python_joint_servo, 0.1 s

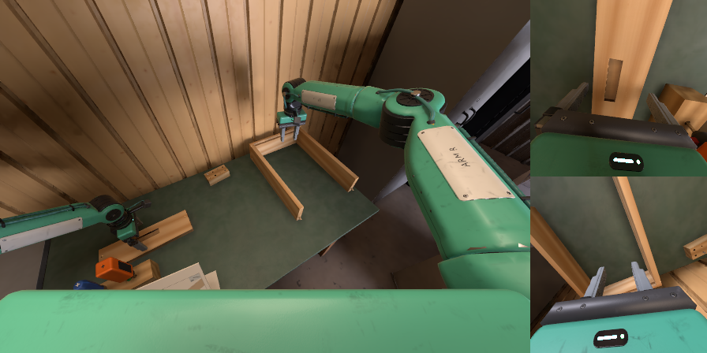R joints 93 11 -110 49 -75 77 -158, 774 -104 1073, 0 0 -100, -24 97 0, 48. L joints 60 79 -99 105 72 -55 -26, 413 499 868, -1 1 -100, -85 -52 1, 110. Torso joints 787. Base. Head 0 50. Camera 133 2 1573, 64 0 -77, 0 -100 0
right.servo_j([1.622, 0.189, -1.918, 0.863, -1.307, 1.344, -2.751])
right.gripper.move(0.048)
left.servo_j([1.042, 1.386, -1.726, 1.839, 1.251, -0.966, -0.456])
left.gripper.move(0.110)
torso.move(0.787)
base.move(0.000, 0.000, 0.000)
head.move(-0.001, 0.873)

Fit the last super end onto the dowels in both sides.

right.servo_j([1.621, 0.187, -1.918, 0.859, -1.307, 1.345, -2.753])
left.servo_j([1.068, 1.358, -1.767, 1.793, 1.303, -0.957, -0.493])
